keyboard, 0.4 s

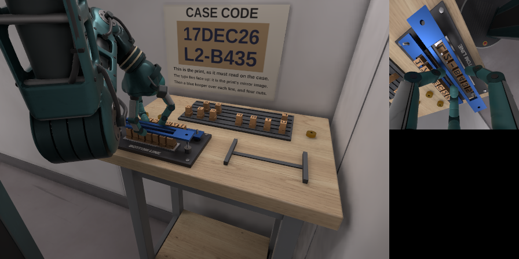R -118 284 530, 3 100 6, -99 4 -11, 41, tips 0 -27 151, 29 17 153, -22 13 151. Base. Camera 354, -1 50 87, 100 1 0

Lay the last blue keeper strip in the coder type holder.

> f11 w1 i4 l2 x15
